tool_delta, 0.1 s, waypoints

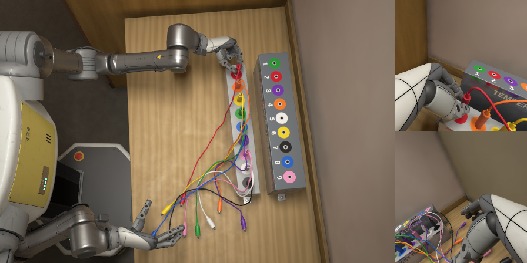R -104 1248 59, 56 50 66, 76 0 -65, 104, tips 9 -10 133, 25 112 135, 7 113 135, -11 113 131. L 124 1319 554, 49 70 -52, -71 -3 -70, 1, tips 16 -38 135, 18 -62 135, 7 -49 68, -11 -47 60. Base. Camera 1460, -1 97 24, 100 1 0

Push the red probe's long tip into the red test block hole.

R500500500501499500500i500500500m500500500r500500500 L491500510500499499499t507459478i508539477m500501501r500501500 B500500500
